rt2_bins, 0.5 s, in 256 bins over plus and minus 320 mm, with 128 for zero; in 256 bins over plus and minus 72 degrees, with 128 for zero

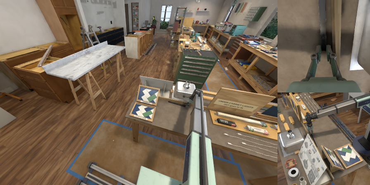R 912 -134 825, 1 14 -99, 100 -9 0, 16. Base. Camera 35 196 1685, 71 23 -66, 31 -95 0

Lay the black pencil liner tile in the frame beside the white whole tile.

0 118 128 128 128 128 128 255 128 128 128
